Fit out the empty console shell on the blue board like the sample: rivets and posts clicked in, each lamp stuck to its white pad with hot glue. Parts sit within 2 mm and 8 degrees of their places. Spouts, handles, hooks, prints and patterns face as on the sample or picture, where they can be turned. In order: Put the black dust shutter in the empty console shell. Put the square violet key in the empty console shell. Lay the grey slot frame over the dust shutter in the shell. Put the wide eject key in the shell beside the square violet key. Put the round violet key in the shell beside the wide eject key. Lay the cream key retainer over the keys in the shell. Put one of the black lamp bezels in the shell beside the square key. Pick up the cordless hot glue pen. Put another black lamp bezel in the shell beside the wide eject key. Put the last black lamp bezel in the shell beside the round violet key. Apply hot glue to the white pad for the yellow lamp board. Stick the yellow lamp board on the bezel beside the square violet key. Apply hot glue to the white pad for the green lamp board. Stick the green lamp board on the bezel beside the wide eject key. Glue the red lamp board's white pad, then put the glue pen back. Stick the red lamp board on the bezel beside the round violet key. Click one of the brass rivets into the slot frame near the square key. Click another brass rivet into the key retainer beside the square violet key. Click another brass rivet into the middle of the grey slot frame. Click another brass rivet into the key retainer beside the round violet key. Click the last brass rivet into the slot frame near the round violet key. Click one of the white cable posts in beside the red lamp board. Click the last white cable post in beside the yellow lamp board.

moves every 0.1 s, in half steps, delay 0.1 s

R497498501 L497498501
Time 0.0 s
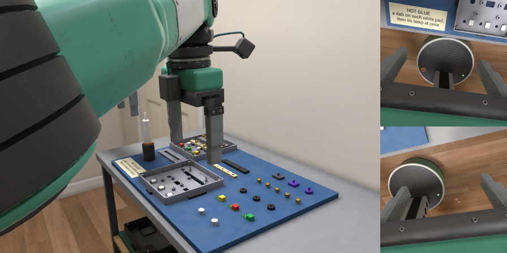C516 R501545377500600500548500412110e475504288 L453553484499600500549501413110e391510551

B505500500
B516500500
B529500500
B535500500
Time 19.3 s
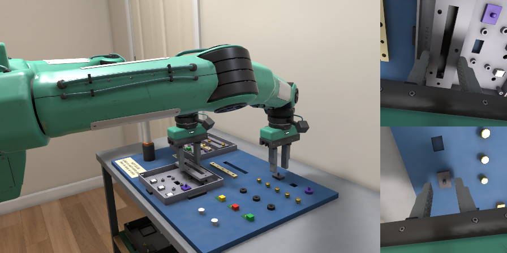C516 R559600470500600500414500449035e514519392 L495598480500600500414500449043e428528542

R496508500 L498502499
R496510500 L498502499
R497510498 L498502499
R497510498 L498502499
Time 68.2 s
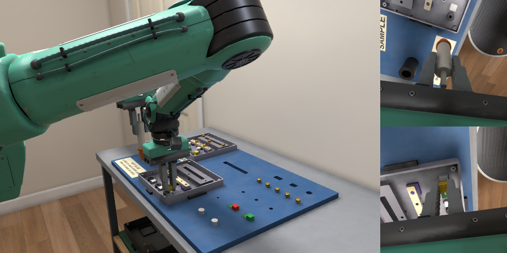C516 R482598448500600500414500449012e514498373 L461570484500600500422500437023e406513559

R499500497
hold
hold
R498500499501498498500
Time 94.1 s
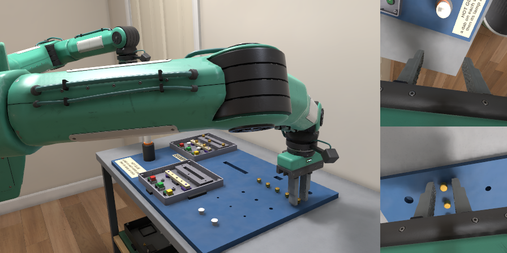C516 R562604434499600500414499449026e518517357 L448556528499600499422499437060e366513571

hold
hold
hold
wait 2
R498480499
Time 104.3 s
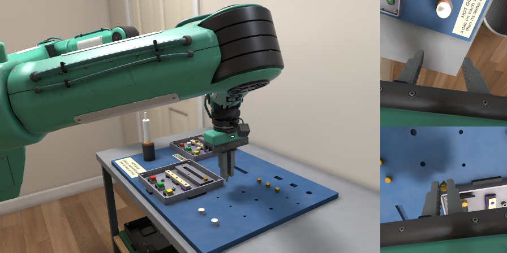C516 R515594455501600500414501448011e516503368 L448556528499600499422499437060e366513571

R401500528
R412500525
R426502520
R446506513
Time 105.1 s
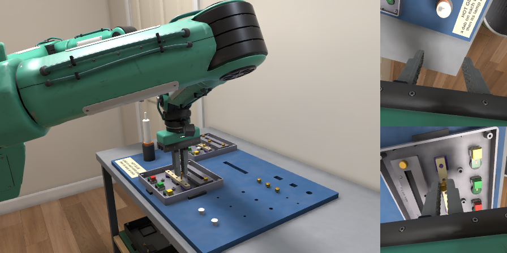C516 R489595463500600500414500448011e514503380 L448557529499600499422499437060e366513571

hold
hold
hold
R502498497
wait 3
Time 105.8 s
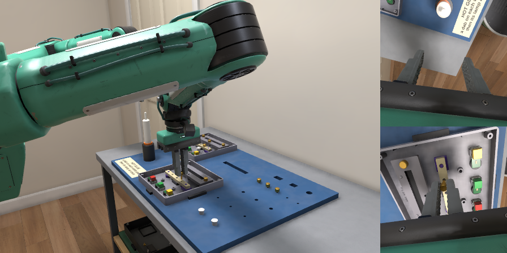C516 R489595463500600500414500448011e514503380 L448557529499600499422499437060e366513571

R499502497
R499506497500502500500
R499508497
R499508497
R499508497502500501500
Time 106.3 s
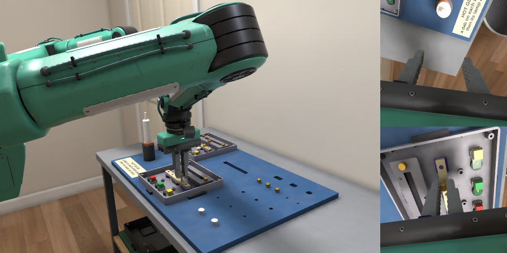C516 R489597462500600500414500449011e515504380 L448557529499600499422499437060e366513571

R499510497
R499510497
R497510498
R497510498
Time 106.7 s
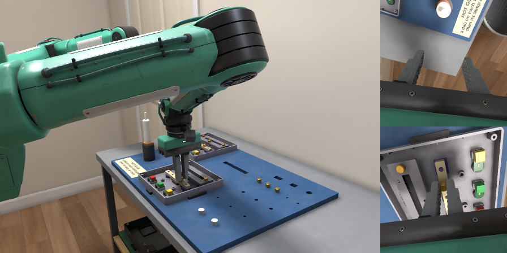C516 R489599462499600501414500449011e515505380 L448556529499600499422499437060e366513571

R499512497
R501510498e500502504
R501514498
R501516498
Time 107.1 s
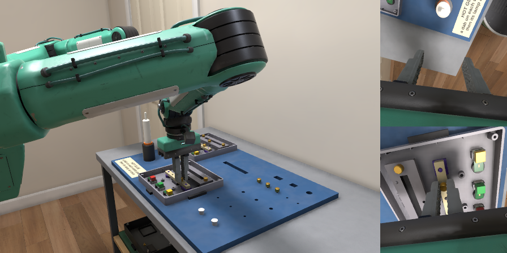C516 R489600462500600501414500449011e515505381 L448556528499600499422499437060e366513571

hold
hold
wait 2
R499506497
R499500497500500500510
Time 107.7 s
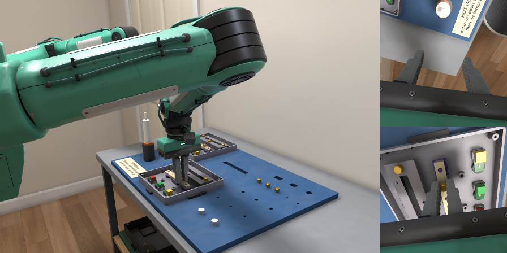C516 R489600463499600501414500449011e515505381 L448556528499600499422499437060e367513571

R499498497500500500505
R499494497
R498484496
R498478496
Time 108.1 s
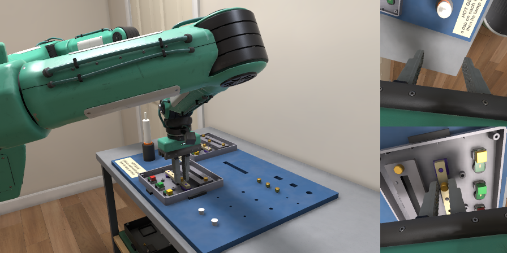C516 R489600463499600501414500449016e515505381 L448557529499600499422499437060e366513571

R499482497
hold
hold
R500498500500500500484
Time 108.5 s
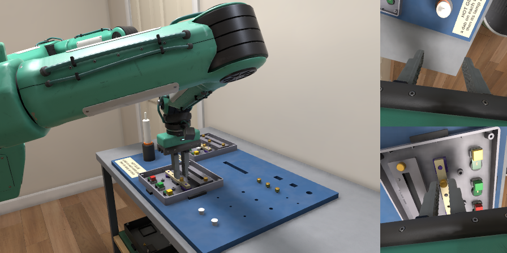C516 R489597462499600501414500449016e515504380 L448556529499600499422499437060e366513571

hold
hold
hold
R499500497
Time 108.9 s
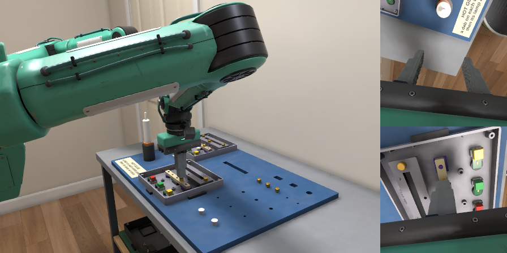C516 R489597463499600500414500449000e515504380 L448556529499600499422499437060e366513571

R499506497
R499512497
R499516497
R499522497
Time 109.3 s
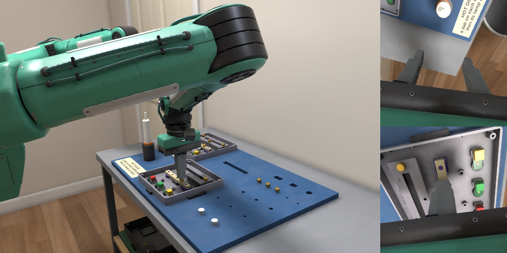C516 R489598463500600501414500449000e515504380 L448556528499600499422499437060e366513571

R499530497
R499538497
R499538497
hold
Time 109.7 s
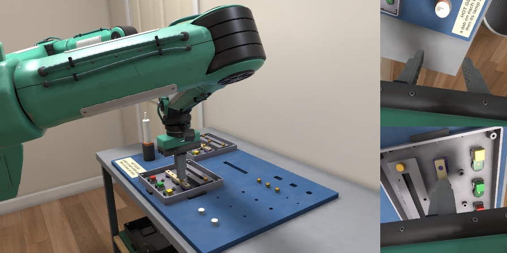C516 R489598463500600501414501449000e515505381 L447556528500600500422499437060e367513571

hold
hold
R499518497
R499498497500500500526
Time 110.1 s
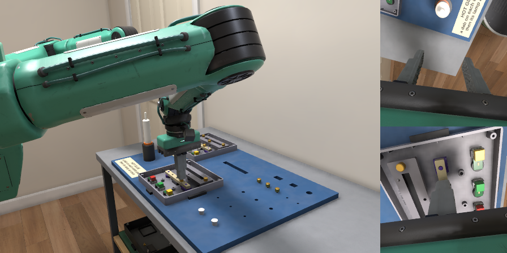C516 R489598463500600500414500449000e515505381 L448557528499600499422499437060e367514571

R502486497
R510476494
R535474488502500501500e502488476
R564482481
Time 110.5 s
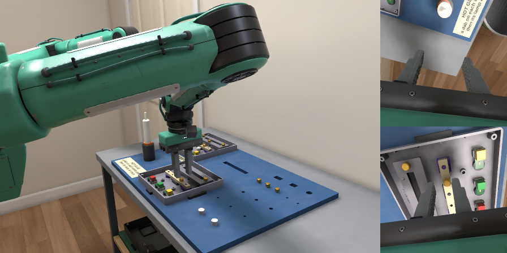C516 R493595462500600501414500449026e515503378 L448556529499600499422499437060e366513571

R589492477
R602498475
R606498476
R607498474
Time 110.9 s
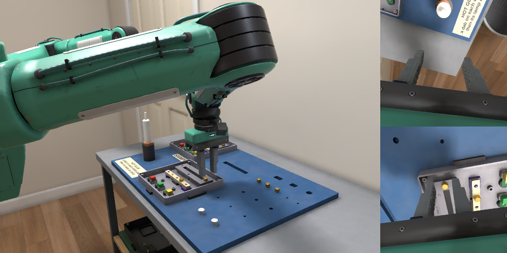C516 R514594458499600501414499449026e516505369 L448556529499600499422499437060e366513571

R607500474
R606500476e502512492
R606498476
R605500477499500497500
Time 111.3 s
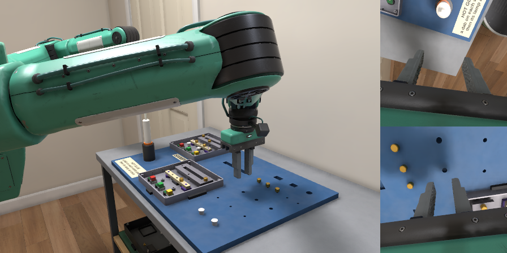C516 R537594453499600501414499449026e517508366 L448556528499600499422499437060e366513571

R591512478
R573522482
R545526489
R519526495
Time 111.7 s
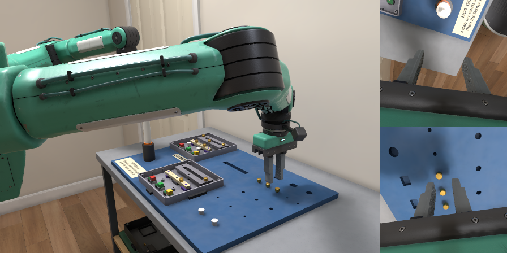C516 R553598449499600500414499449026e518513367 L448556528499600499422499437060e366513571

R504516498
hold
hold
hold
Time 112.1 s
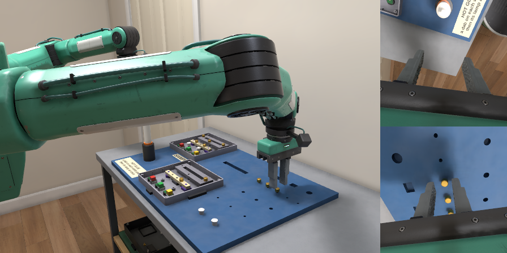C516 R554600449500600500414500449026e518514367 L448556528499600499422499437060e366513571

hold
R497498501
R496498500
hold
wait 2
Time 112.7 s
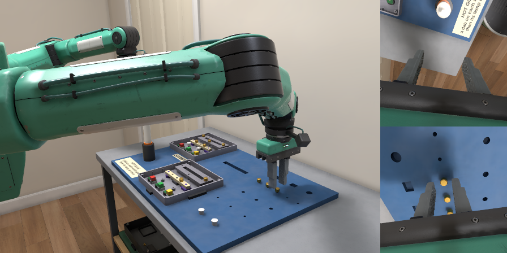C516 R553600449500600500414500449026e518514367 L448556528499600499422499437060e366513571

R499508497
R499516497
R498518499
R498512499
hold
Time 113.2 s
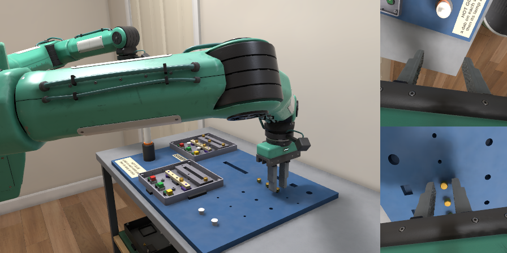C516 R553604449500600500414500449026e518516368 L448556528499600499422499437060e366513571

hold
R498500499500500500474
hold
hold
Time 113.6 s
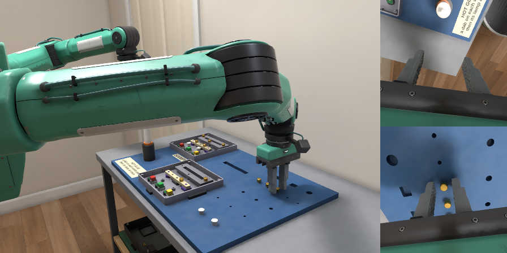C516 R553604449500600500414500449012e518516368 L448556528499600499422499437060e366513571

hold
hold
hold
R497478498
R493460500
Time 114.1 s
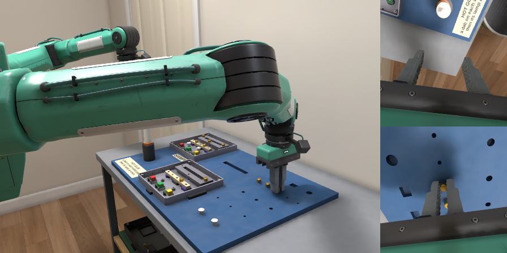C516 R553603449500600500414500449011e518516368 L448557529499600499422499437060e366513571

R474450508
R448456518
R423470530e495470516
R407486537
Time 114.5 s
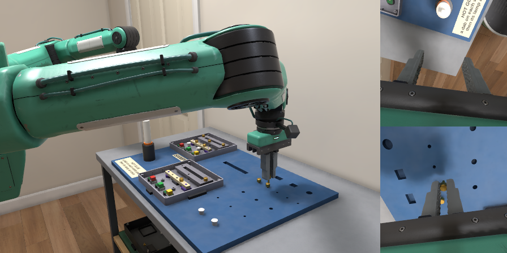C516 R543594453500600500414500449011e517509368 L448556528499600499422499437060e366513571

R401496540
R401500540499500502500
R401498540
R401498540
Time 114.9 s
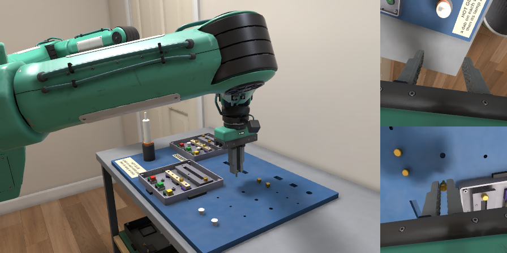C516 R522594462500600499414499449011e516506374 L448556529499600499422499437060e366513571

R399498539
R402498538
R414500534e489494551
R426502529e488494549
